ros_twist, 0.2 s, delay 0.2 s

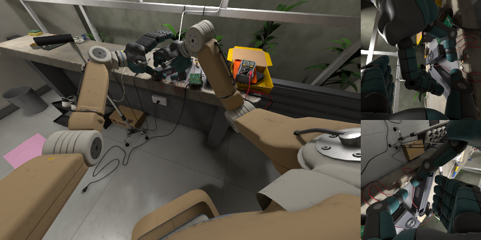R 735 -232 72, 69 21 -70, 62 32 71, 69, tips 0 -49 180, 43 46 184, 14 46 184, -14 46 184, -43 46 184. L 755 -211 126, 20 -96 -20, -17 17 -97, 156, tips 0 96 181, 43 -93 184, 14 -93 184, -14 -93 184, -43 -93 184. Camera 160 -34 390, 57 -27 -78, -42 -91 0

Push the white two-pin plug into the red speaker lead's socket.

right_twist: {linear: {x: 0.000, y: 0.000, z: 0.000}, angular: {x: 0.00, y: 0.00, z: 0.00}}
right_gripper: {position: 0.069}
right_thumb: {thumb_x: 0.000, thumb_y: 0.000, thumb_z: 0.000}
right_index: {index_x: 0.000, index_y: 0.000, index_z: 0.000}
right_middle: {middle_x: 0.000, middle_y: 0.000, middle_z: 0.000}
right_ring: {ring_x: 0.000, ring_y: 0.000, ring_z: 0.000}
right_little: {little_x: 0.000, little_y: 0.000, little_z: 0.000}
left_twist: {linear: {x: -0.002, y: -0.002, z: -0.007}, angular: {x: 0.02, y: -0.08, z: -0.02}}
left_gripper: {position: 0.156}
left_thumb: {thumb_x: 0.000, thumb_y: 0.000, thumb_z: 0.000}
left_index: {index_x: 0.000, index_y: 0.000, index_z: 0.000}
left_middle: {middle_x: 0.000, middle_y: 0.000, middle_z: 0.000}
left_ring: {ring_x: 0.000, ring_y: 0.000, ring_z: 0.000}
left_little: {little_x: 0.000, little_y: 0.000, little_z: 0.000}
